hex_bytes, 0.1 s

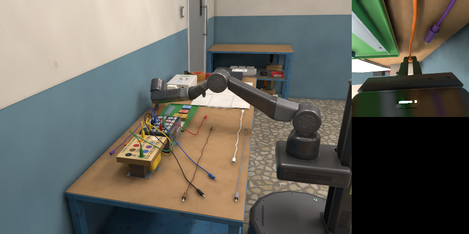R -90 595 1728, 10 65 75, -99 -1 14, 11. Base. Camera 628, -1 38 93, 100 3 0

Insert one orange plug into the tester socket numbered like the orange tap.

78D7A66F78138708CCFFF800800800
